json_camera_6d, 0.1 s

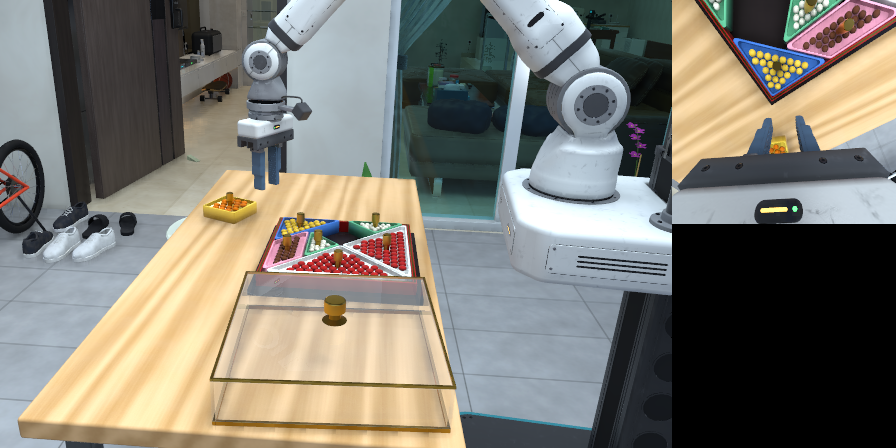R -132 -83 1152, -3 93 36, -53 29 -80, 33. Camera 460, 3 -93 -36
{"arm": {"position": [-0.132, -0.083, 1.152], "rotation": [0.849, 0.214, -0.483, -0.528, 0.293, -0.797], "gripper": 0.033}}

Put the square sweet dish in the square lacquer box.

{"arm": {"position": [-0.162, -0.095, 1.185], "rotation": [0.921, 0.172, -0.350, -0.389, 0.327, -0.862], "gripper": 0.033}}
